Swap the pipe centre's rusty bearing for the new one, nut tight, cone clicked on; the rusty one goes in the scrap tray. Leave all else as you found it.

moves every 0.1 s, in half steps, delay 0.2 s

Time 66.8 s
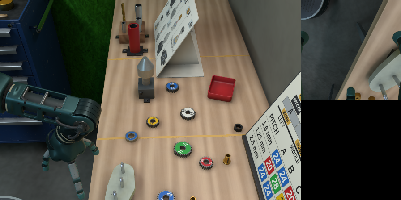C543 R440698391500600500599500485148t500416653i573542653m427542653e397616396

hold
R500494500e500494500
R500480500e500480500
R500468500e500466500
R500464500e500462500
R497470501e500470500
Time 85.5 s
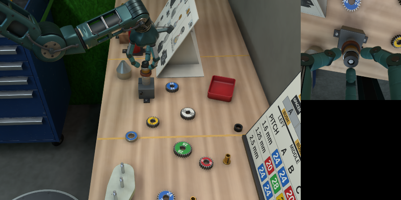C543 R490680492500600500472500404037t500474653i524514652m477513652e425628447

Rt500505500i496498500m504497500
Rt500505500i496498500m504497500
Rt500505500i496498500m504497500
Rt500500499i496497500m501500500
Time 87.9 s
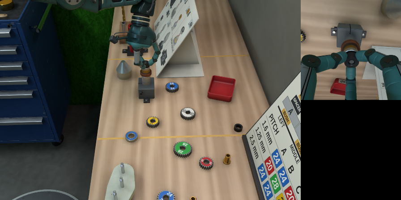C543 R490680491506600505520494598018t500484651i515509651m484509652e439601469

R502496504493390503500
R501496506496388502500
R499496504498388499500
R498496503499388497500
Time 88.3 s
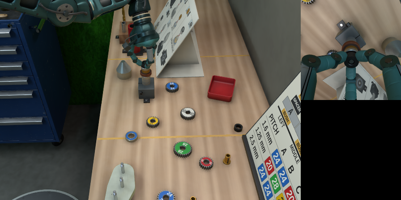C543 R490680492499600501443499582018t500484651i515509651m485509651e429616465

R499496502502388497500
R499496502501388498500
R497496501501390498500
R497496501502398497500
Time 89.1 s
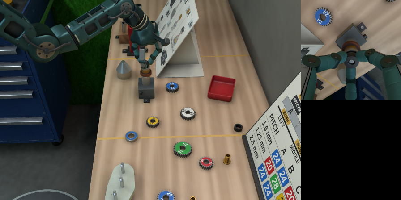C543 R490680492500600500406500465018t500484651i515509651m485509651e418631451

R497496501500500500500t500527483i466481472m535480472
R497496501500502500500t500510495i486492493m514492493
R498496499500504500500t500499500i500500501m500500501
R498496499500512500500t500499500i501500500m499500500
R499498502500546500500t500499499i501501499m499501499
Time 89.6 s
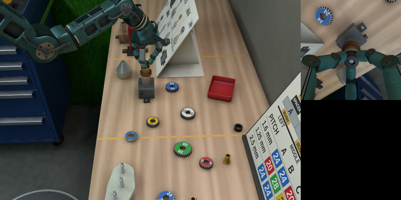C543 R490680492500600500406500466019t500483651i516509652m484509652e418631451

R499502502500582500500t500499499i501501499m499501499
R500502500500600500500t500497499i503502499m496502499
R500500500498604499500t500495500i504502500m496502500
R499498502498604499500t500495501
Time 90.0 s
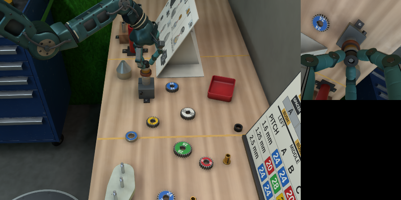C543 R490680492499600500400499507025t500480651i518511652m482510652e420628456

R502498501500602500500i502501501m498501501
R502500501501602498500t500499501
R500500500502602497500
R500500500505602496500
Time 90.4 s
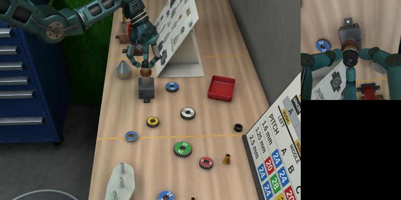C543 R490679492500600501433500574033t500475652i522513652m479512652e428617465

R501498498509602494500
R499498497512602494500
R497500498515602493500
R499500497515602496500
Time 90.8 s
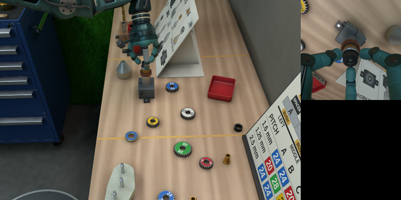C543 R490679492505600504503496600034t500475652i522513652m478513652e437603469

R499500497516602499500
R499498497515602503500
R498502499514600505500
R503498499512600508500
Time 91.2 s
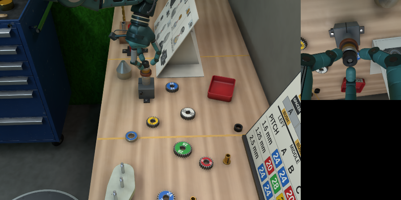C543 R490680492513599508571485569034t500475652i522513652m478513652e443598466

R501500498510600514500
R502498501507602515500
R502500501504602515500
R502502501501602516500
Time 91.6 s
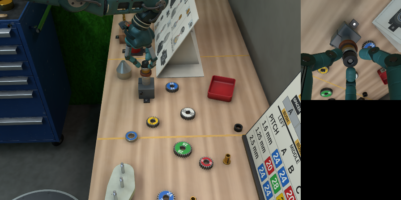C543 R490679492511599506599489501034t500475652i522513652m478513652e446599460

R502500501500602514500
R500500500499602512500
R498500499500602507500
R498500499499602504500
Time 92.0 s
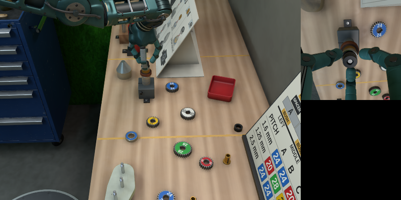C543 R490679492503600501573498432034t500475652i522513652m478513652e441610453

R498500499501602503500
R498500499500604500500
R497500501500596500500
R499500502501560498500
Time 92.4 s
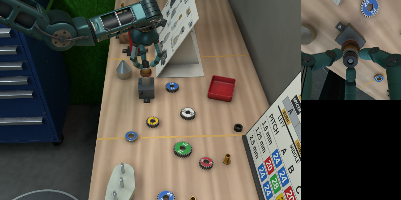C543 R490679492500600500506500400034t500475652i522513652m478513652e429625448

hold
hold
hold
R500500500
